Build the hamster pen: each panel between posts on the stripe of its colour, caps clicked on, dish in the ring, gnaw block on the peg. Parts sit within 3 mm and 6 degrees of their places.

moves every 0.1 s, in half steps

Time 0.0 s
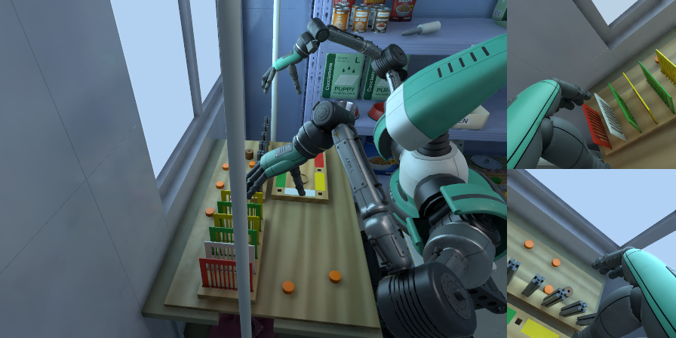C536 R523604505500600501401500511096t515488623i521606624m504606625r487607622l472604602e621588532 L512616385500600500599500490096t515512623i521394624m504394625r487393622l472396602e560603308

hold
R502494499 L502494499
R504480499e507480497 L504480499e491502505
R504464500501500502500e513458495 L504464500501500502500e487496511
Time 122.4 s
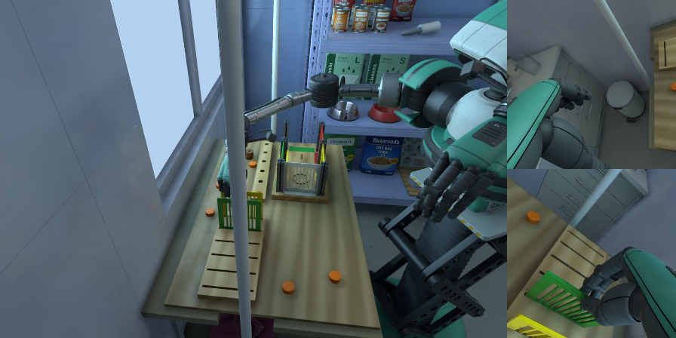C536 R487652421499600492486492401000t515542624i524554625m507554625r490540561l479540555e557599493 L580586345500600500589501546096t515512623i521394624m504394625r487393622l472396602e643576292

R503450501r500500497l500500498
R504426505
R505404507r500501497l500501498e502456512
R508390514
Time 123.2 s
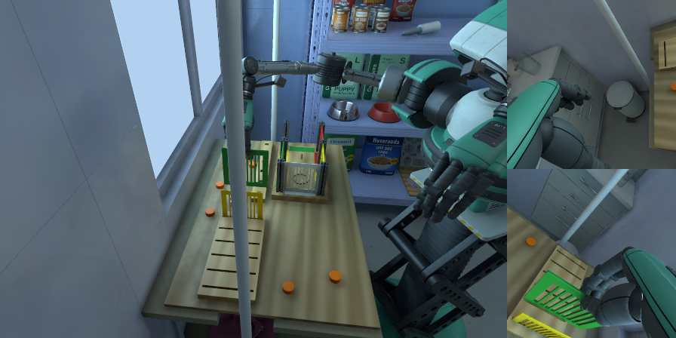C536 R492616431499600492486492401000t515542624i524554625m507554625r490541557l478541551e561585502 L580586345500600500589500546096t515512623i521394624m504394625r487393622l472396602e643576292

R548452593
R553468600t510552458r500502499
R554476604
R554484604
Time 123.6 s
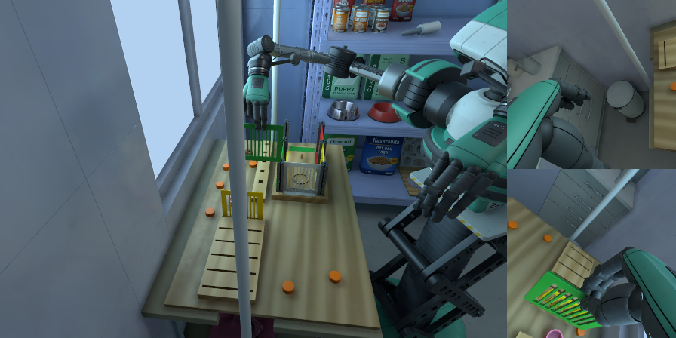C536 R506607454499600492486492401000t515542624i524554625m507554625r490543556l478542551e573584519 L580586345500600500589500546096t515512623i521394624m504394625r487393622l472396602e643576292

R554488604
R555494605
R555496605
R555498605
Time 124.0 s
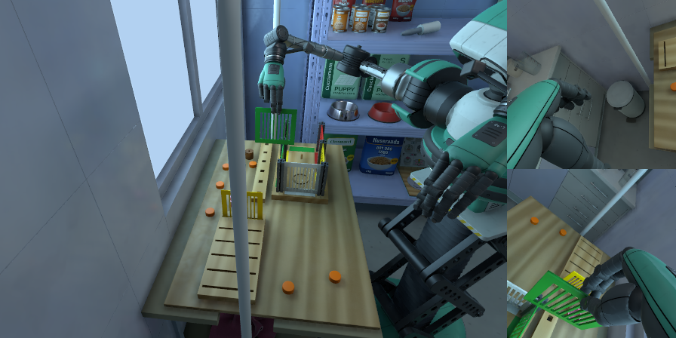C536 R518605476499600492486491401000t515542624i524554625m507554625r490543556l478542551e588587531 L580586345500600500589500546096t515512623i521394624m504394625r487393622l472396602e643576292

R555502605
R555504605
R555504605
R555504605
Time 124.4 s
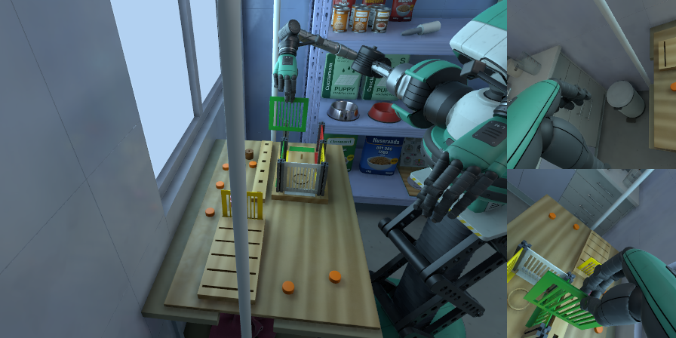C536 R531606499499600492486492401000t515542624i524554625m507554625r490543556l478542551e604589539 L580586345500600500589500546096t515512623i521394624m504394625r487393622l472396602e643576292

R555506605e560518518
R555508605e556522513
R555508605
R553510602
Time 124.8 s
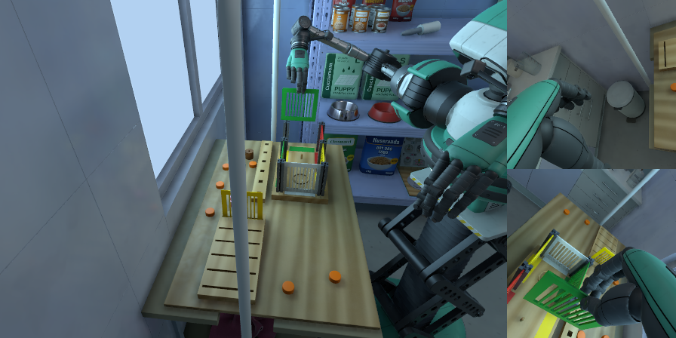C536 R542607518499600491486491401000t515542624i524554625m507554625r490543556l478542551e616593541 L580586345500600500589501546096t515512623i521394624m504394625r487393622l472396602e643576292

R550514592
R534520568
R519524540500500500500
R508516516
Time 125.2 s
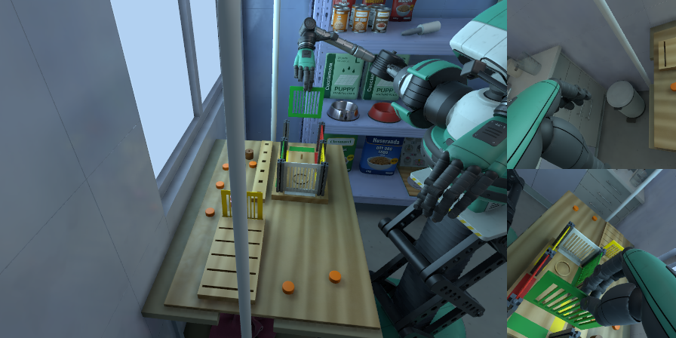C536 R550612533498600491486491401000t515542624i524554625m507554625r490543556l478542551e623594542 L580586345500600500589501546096t515512623i521394624m504394625r487393622l472396602e643576292

R501506504
hold
hold
hold
R503504501503502501500
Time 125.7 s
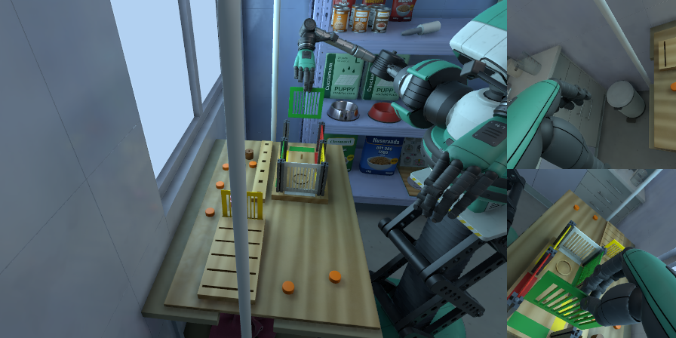C536 R550613533499600492486491401000t515542624i524554625m507554625r490543556l478542551e624594542 L580586345500600500589501546096t515512623i521394624m504394625r487393622l472396602e643576292

R504508500503502503500
R506510498503502503500
R504508499503502503500
R504510500501502504500
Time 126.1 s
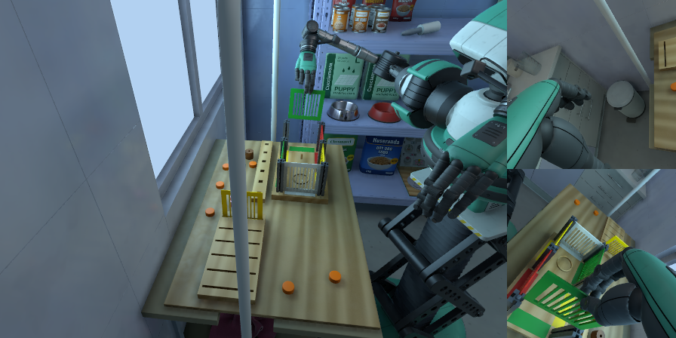C536 R551614533497600494485494401000t515542624i524554625m507554625r490543556l478542551e626595542 L580586345500600500589501546096t515512623i521394624m504394625r487393622l472396602e643576292

R504510500501502504500
R504510499
R502510499501500502500
R500510500
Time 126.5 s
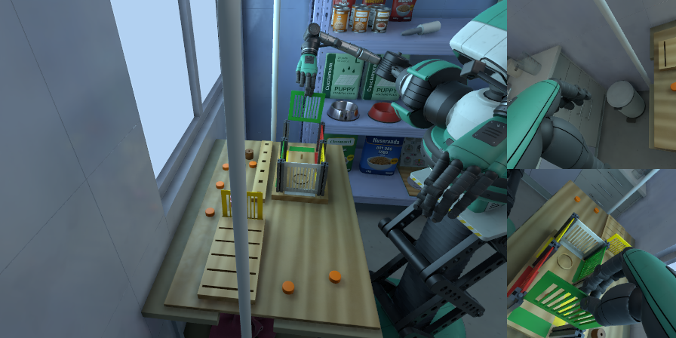C536 R552617533495600495484494401000t515542624i524554625m507554625r490543556l478542551e629596542 L580586345500600500589501546096t515512623i521394624m504394625r487393622l472396602e643576292

R502510499
R504508500
R504508500
R500510500501500497500
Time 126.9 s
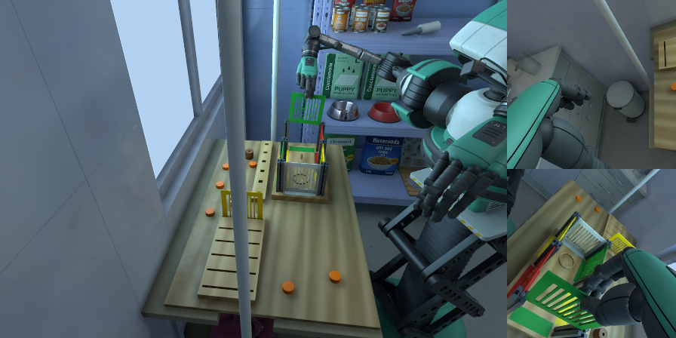C536 R552619533494600495484494401000t515542624i524554625m507554625r490543556l478542551e630596541 L580586345500600500589501546096t515512623i521394624m504394625r487393622l472396602e643576292

R496510500500500496500
R496508500
R498504501499500498500
hold
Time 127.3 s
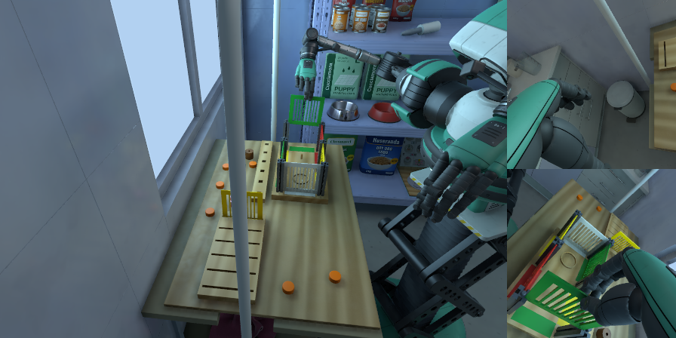C536 R551621533497600495484494401000t515542624i524554625m507554625r490543556l478542551e629596542 L580586345500600500589501546096t515512623i521394624m504394625r487393622l472396602e643576292

hold
hold
hold
R499498498
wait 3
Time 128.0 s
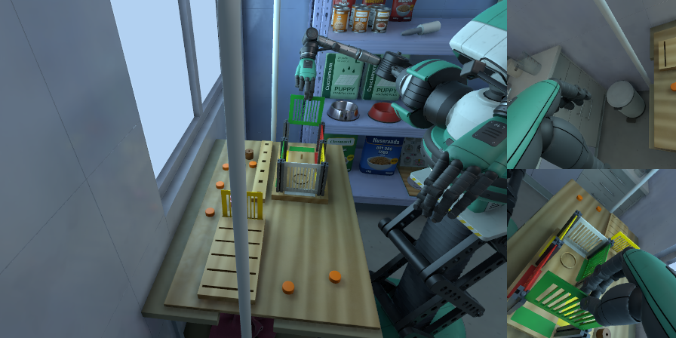C536 R551621533497600495484494401000t515542624i524554625m507554625r490543556l478542551e629596542 L580586345500600500589501546096t515512623i521394624m504394625r487393622l472396602e643576292

R497510499501500497500
R494524500500500494500
R492542501498500494500e492508501
R494554500499500496500
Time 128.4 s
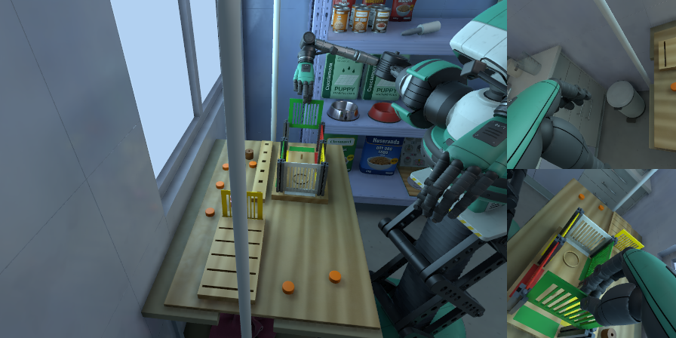C536 R551625533500600495484495401000t515542624i524554625m507554625r490543556l478542551e628596542 L580586345500600500589501546096t515512623i521394624m504394625r487393622l472396602e643576292

R498560501
R503562501
R502560499
R500558500
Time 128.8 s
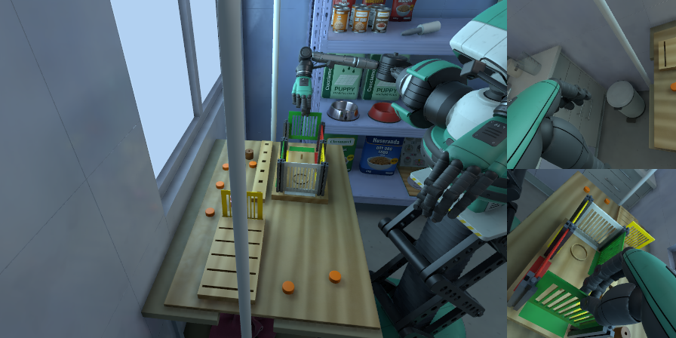C536 R550640533501600494484494402000t515542624i524554625m507554625r490543556l478542551e629597542 L580586345500600500589501546096t515512623i521394624m504394625r487393622l472396602e643576292

R500552500
R500544500
R500532500
R500520500
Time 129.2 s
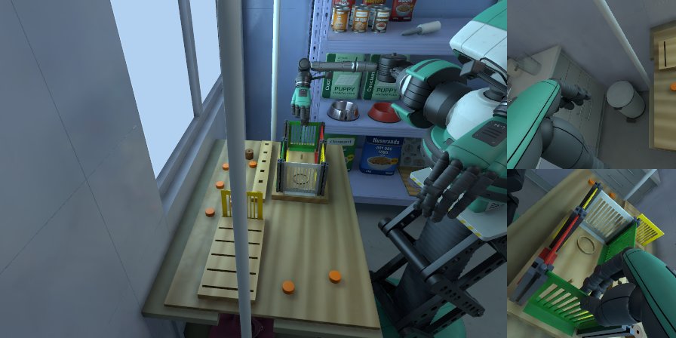C536 R550649533501600494483495402000t515542624i524554625m507554625r490543556l478542551e629597541 L580586345500600500589501546096t515512623i521394624m504394625r487393622l472396602e643576292

hold
hold
R502500499t510551459m497471479
hold
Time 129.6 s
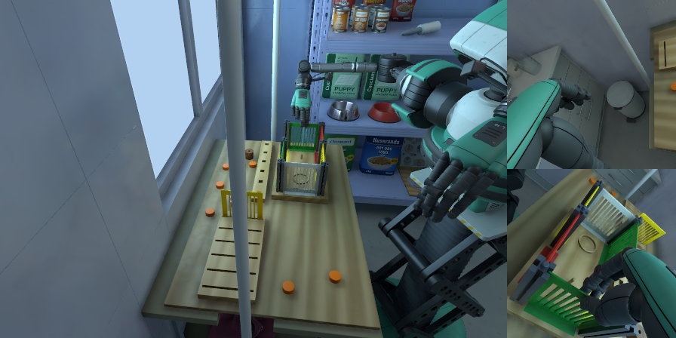C536 R550651533500600494483495402000t515542624i524554625m507554625r490543556l478542551e629597541 L580586345500600500589501546096t515512623i521394624m504394625r487393622l472396602e643576292

R500500500t507543473i494477488m498477486
R500498500t502516494i498492497m499492496
Rt500499500i500501500m501500500
R500498500i500501500m501501500
Rt500499499i500502499m501502499
